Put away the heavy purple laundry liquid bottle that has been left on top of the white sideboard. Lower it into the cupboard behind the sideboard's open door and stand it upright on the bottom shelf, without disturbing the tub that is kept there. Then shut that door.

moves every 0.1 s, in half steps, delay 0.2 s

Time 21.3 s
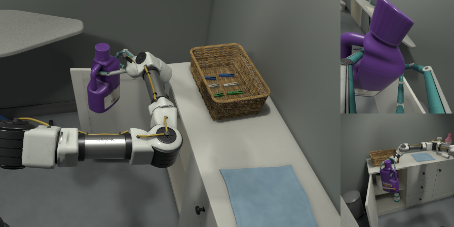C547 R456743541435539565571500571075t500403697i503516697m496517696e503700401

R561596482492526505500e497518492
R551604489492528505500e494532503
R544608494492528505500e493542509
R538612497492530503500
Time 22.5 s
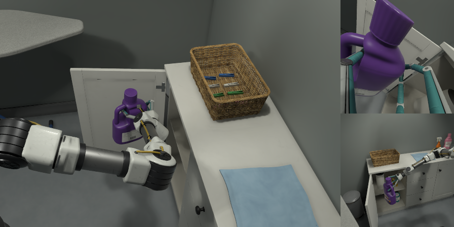C547 R485801538481539590598499521075t500403697i503516697m496517696e498720396

R519550468492558505500e483540516
R515550467493550507500e482540520
R514540473497546506500e478544522
R516534476499546506500e474548524
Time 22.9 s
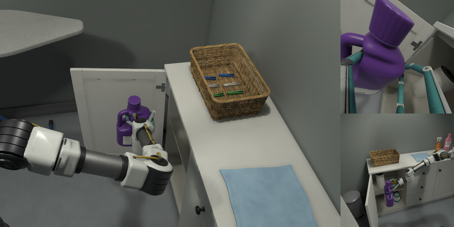C547 R491815533514541590599497486075t500403697i503516697m496517696e495729397

R514532477501546506500e468554523
R514532475501544508500e464562519
R514530473501544508500e459564518
R512528473501544508500e456562522
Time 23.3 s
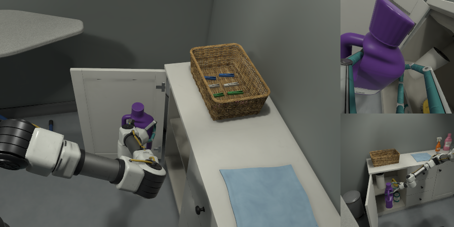C547 R496824529539541582591496459075t500403697i503516697m496517696e489738399

R512526475501546506500e452558528
R512526475503546506500e451556533
R512524475503546506500e449554535
R512524475503546506500e447552537
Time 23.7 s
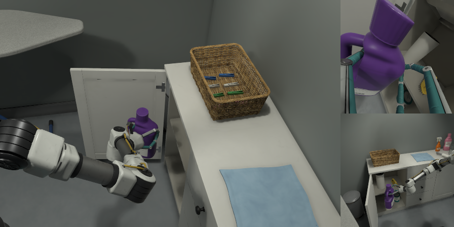C547 R500831525558541570578496438075t500403697i503516697m496517697e481749403

R512522475505544506500e445548541
R512522477505544506500e444544545
R514520475505544506500e442540547
R514520477504546504500e430542545
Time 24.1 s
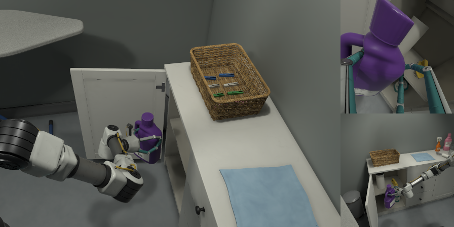C547 R504838519577541549555495417075t500403697i503516697m496517697e470759409

R512518477506544503500e426542545
R510516477506540503500
R508512479506536503500e435526540
R507506483506528503500e451516535
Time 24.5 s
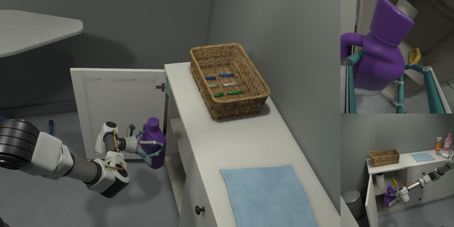C547 R508844514588540526531494405075t500403697i503516697m496517697e457766418

R501502488508518503500e468510525
R499494494508510503500e489502513
hold
hold
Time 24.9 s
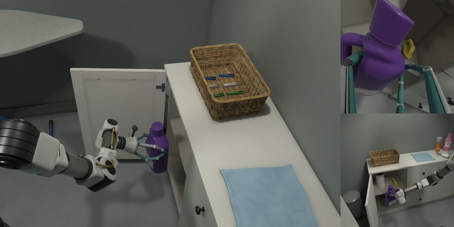C547 R510847511591539514518493402075t500403697i503516697m496517697e449768424

hold
hold
hold
R496494498e495512488
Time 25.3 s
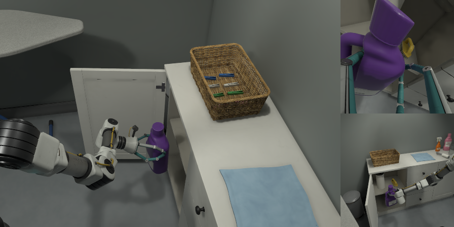C547 R510847511591540513517493402075t500403697i503516697m496517697e449768424

R496504496e488532477
R493520495512500503500e479554472
R495532494e479570472
R496542496510498503500e476576476
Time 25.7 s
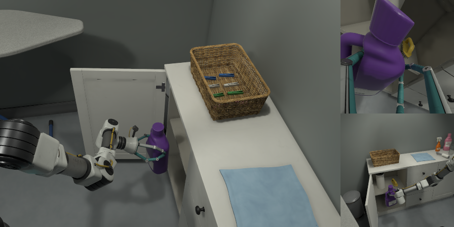C547 R510849511591540513517493402075t500403697i503516697m496517697e447772422

R498550496e470576483
R496548496e475570486
R496540496508500501500e481566490
R496532498e489564487
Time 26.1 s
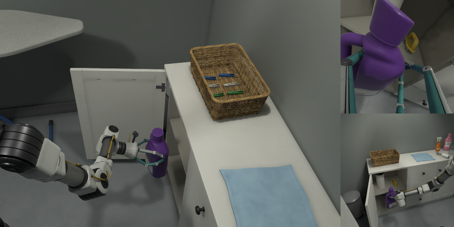C547 R510860510590541513517494402075t500403697i503516697m496517697e441785420

R496534498e489564487
R496534498e489564485
R496538498e487564487
R498534498e489564487
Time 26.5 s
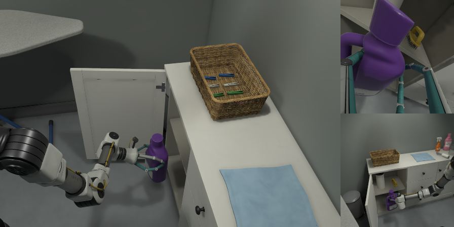C547 R510870510591540513517494402075t500403697i503516697m496517697e438796419

R498536496508500503500e487564487
R496534498e487562487
R496536498e485562491
R496534500e485562491
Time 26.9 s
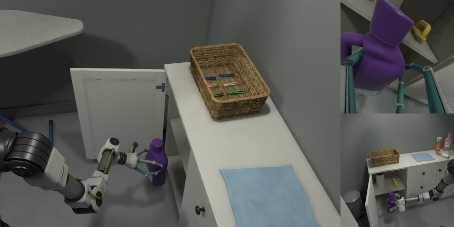C547 R510879510590541513517494402075t500403697i503516697m496517697e436808417

R496536500e485562491
R496534500e485562491
R498532500e483562491
R498530500e481562492
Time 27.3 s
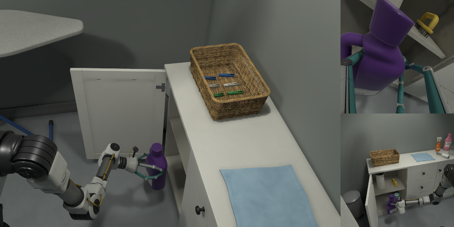C547 R510887510590541513517494402075t500403697i503516697m496517697e433818417

R496532502e477562494
R496530502e474562496
R496526504510500501500e472560497
R497516506e471558495
